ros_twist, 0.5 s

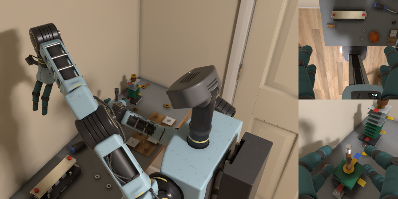R 599 -347 111, 51 -70 -50, -81 -59 0, 52, tips 19 -34 132, 19 34 131, -19 34 131, -19 -34 131. L 506 119 514, 0 0 -100, 0 -100 0, 112, tips 19 66 131, 19 -66 131, -19 -66 131, -19 66 131. Base. Camera -214 786 1302, 38 -67 -64, -86 -51 3

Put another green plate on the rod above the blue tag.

right_twist: {linear: {x: -0.158, y: -0.015, z: -0.026}, angular: {x: 0.17, y: 0.20, z: 0.88}}
right_gripper: {position: 0.056}
right_thumb: {thumb_x: 0.000, thumb_y: 0.000, thumb_z: 0.000}
right_index: {index_x: 0.000, index_y: 0.000, index_z: 0.000}
right_middle: {middle_x: 0.000, middle_y: 0.000, middle_z: 0.000}
right_ring: {ring_x: 0.000, ring_y: 0.000, ring_z: 0.000}
left_twist: {linear: {x: 0.000, y: 0.003, z: 0.000}, angular: {x: 0.00, y: 0.00, z: 0.00}}
left_gripper: {position: 0.112}
left_thumb: {thumb_x: 0.000, thumb_y: 0.000, thumb_z: 0.000}
left_index: {index_x: 0.000, index_y: 0.000, index_z: 0.000}
left_middle: {middle_x: 0.000, middle_y: 0.000, middle_z: 0.000}
left_ring: {ring_x: 0.000, ring_y: 0.000, ring_z: 0.000}
cmd_vel: {linear: {x: 0.000, y: 0.000}, angular: {z: 0.000}}
